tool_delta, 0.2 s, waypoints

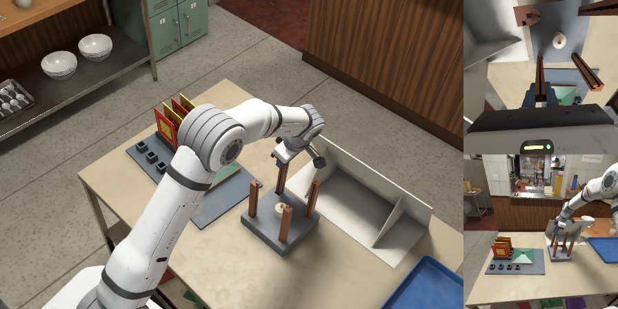R 154 1002 839, -15 96 25, -71 8 -70, 17. Base. Camera 1207, 1 76 65, 100 -1 0

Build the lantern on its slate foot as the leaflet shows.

R502501504500500500483 B500500500
